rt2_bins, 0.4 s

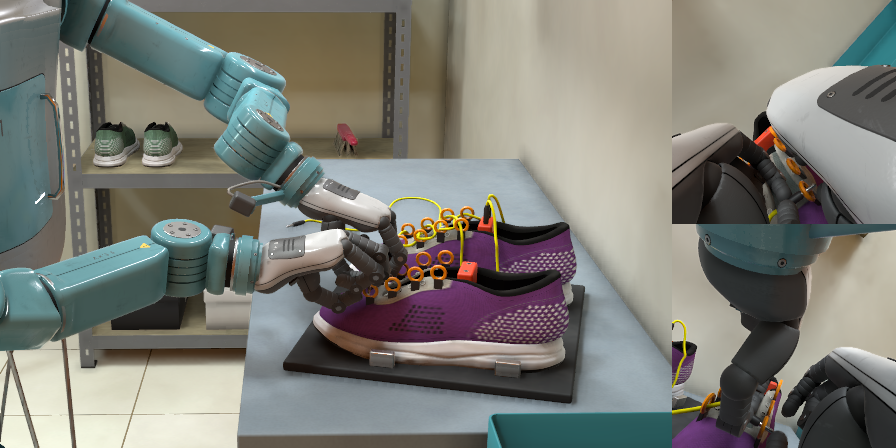R 588 -8 88, 63 40 -66, 74 -8 66, 8, tips 18 31 107, 18 64 108, 6 44 74. L 586 26 85, 27 0 -96, -96 -3 -27, 0, tips 18 -36 106, 20 -52 108, 7 -44 63. Base. Camera 834 -1166 555, -23 92 -31, 97 24 1

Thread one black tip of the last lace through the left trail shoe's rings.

0 128 129 126 102 126 115 234 128 128 128 128 128 128 128 128 128 129 122 125 105 126 117 255 128 128 128 128 128 128 128 128 128 128 128 128
